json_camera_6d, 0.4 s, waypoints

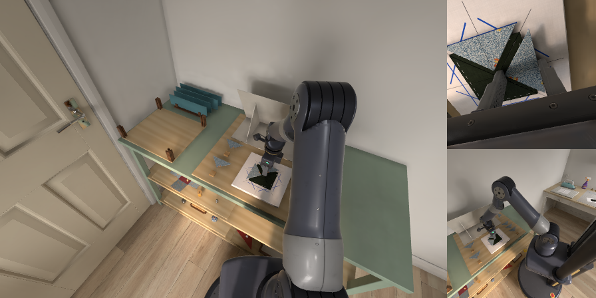R 195 86 874, 0 66 75, 50 -65 58, 49. Base. Head 5 49. Camera 751, 0 -66 -75
{"arm": {"position": [0.195, 0.086, 0.874], "rotation": [-0.867, -0.372, 0.331, 0.498, -0.648, 0.576], "gripper": 0.049}, "base": [0.000, 0.000, 0.000], "head": [0.095, 0.849]}

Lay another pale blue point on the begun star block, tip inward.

{"arm": {"position": [0.195, 0.088, 0.875], "rotation": [-0.867, -0.372, 0.331, 0.498, -0.648, 0.576], "gripper": 0.064}, "base": [0.000, 0.000, -0.001], "head": [0.093, 0.849]}
